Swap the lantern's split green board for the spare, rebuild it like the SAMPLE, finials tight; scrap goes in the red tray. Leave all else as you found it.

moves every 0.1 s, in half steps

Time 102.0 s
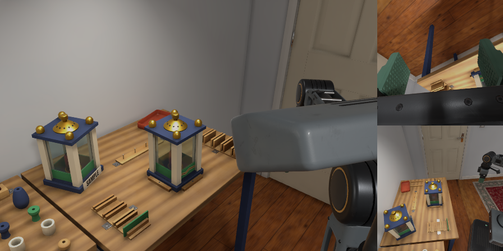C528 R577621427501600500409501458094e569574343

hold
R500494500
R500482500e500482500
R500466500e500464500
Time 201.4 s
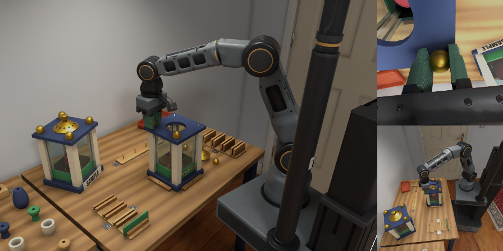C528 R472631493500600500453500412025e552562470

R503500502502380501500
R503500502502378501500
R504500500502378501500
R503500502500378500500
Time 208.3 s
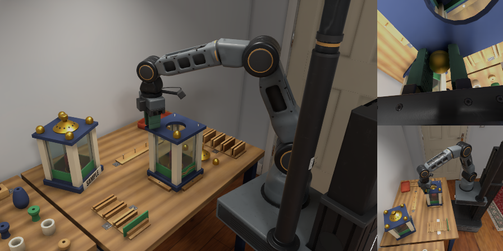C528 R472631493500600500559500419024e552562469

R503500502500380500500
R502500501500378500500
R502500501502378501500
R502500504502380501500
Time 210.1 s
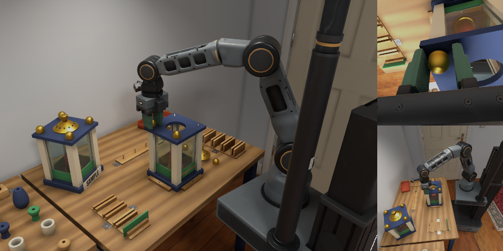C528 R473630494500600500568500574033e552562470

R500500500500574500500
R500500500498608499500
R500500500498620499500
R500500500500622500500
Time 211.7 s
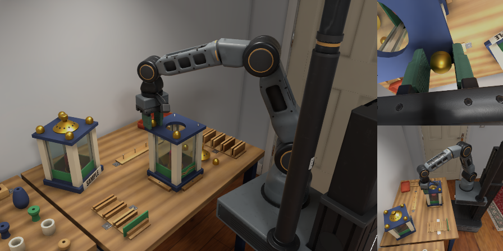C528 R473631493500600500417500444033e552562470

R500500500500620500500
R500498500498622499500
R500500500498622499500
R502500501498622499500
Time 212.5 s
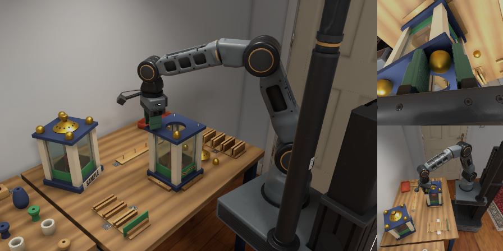C528 R473631493500600500463500593033e552562470

R500500500500548500500
hold
R500498500
hold
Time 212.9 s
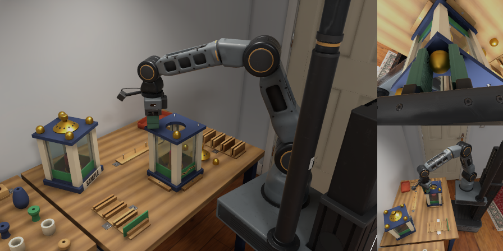C528 R473631493500600500484500599025e552562470

hold
R500498500500472500500
R500498500500426500500
R500498500502392501500
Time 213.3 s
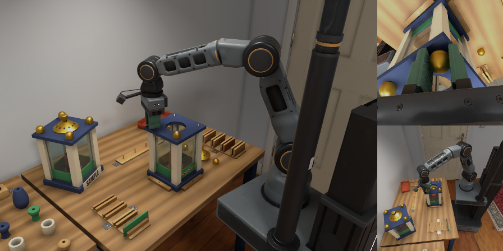C528 R473631493500600500451500587025e552562470

R500498500502380501500
R500498500502378501500
R500498500502378501500
R500498500501378503500
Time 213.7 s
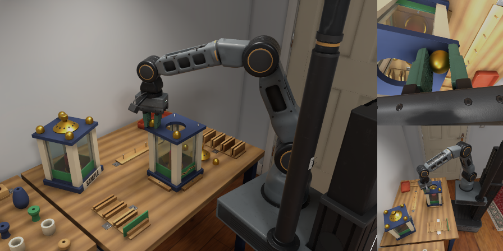C528 R473631493500600500401500516025e552562470

R501498498501378503500
R503498499501378503500
R502498501502378501500
R502498501502380501500
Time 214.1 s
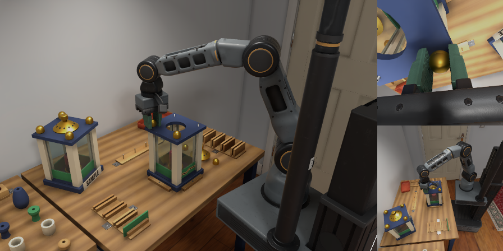C528 R472631493500600500426500433025e552562470

R502500501500380500500
R503498499500378500500
R504498500500378500500
R503498502502378501500
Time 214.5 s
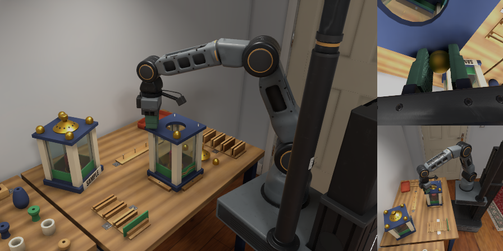C528 R472630493500600500506500400025e552562470

R503500502502380501500
R503500502502378501500
R503500502502378501500
R503500502502380501500
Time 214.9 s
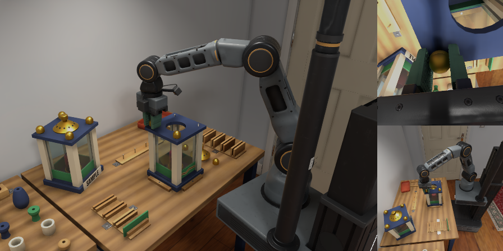C528 R473630493500600500582500443025e552562470

R503500502502380501500
R502500504502378501500
R501500503502378501500
R501500503501378503500
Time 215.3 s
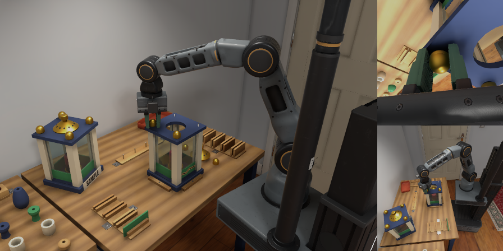C528 R473630493501600500596499528025e552562470

R501498503501378503500
R501498503501406503500
R501498503501454503500
hold
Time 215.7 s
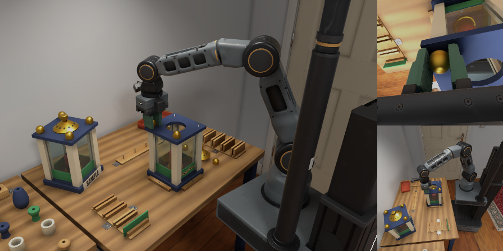C528 R473630493500600500568500574025e552562469

hold
R501500503500500500510
R501500503500500500509
hold
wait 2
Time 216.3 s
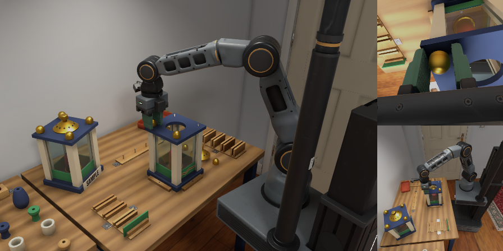C528 R473630493500600500567500574034e552562470

hold
R500500500500510500500
R500500500500550500500
R500500500500594500500
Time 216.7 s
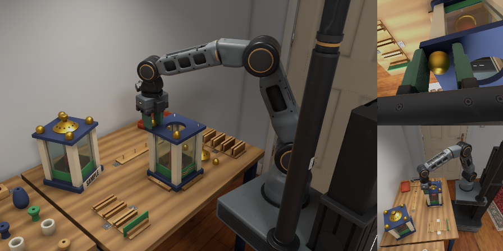C528 R473630493500600500578500563034e552562470

R500500500500616500500
R500498500498622499500
R500498500498622499500
R500500500500622500500
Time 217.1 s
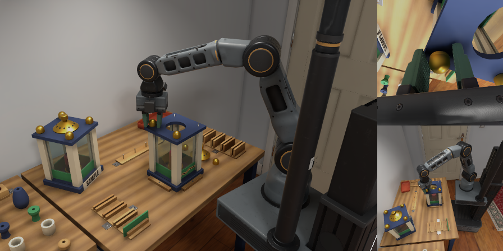C528 R473630493500600500598500480034e552562470

R500500500500620500500
R500500500498620499500
R500500500498622499500
R500500500498622499500
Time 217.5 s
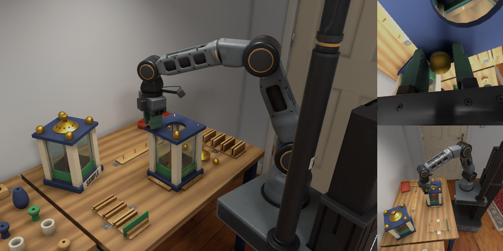C528 R473630493500600500546500411034e552562470

R500500500500622500500
R502500501500622500500
R500500500498620499500
R500500500498622499500
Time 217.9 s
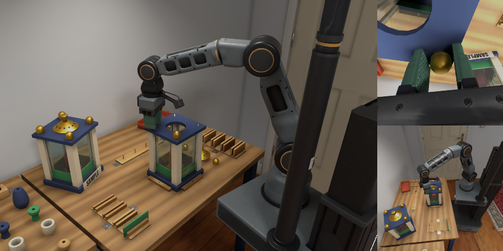C528 R473630493500600500460500408034e552562469

R500500500498622499500
R500500500498620499500
R500498500500620500500
R500500500500622500500
